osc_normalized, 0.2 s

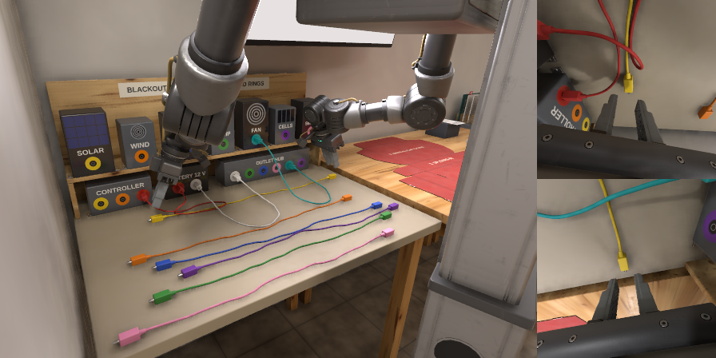R 380 -465 61, -12 -39 -91, 95 -30 0, 25. L 588 99 61, 23 34 -91, -82 58 1, 28. Base. Camera -107 530 437, 57 -73 -38, -79 -62 2

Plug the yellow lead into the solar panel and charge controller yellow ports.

[0.002, 0.002, -0.024, 0.001, 0.001, -0.014, 0.55, 0.012, 0.031, -0.040, -0.007, -0.001, -0.007, 0.49, 0.000, 0.000, 0.000]
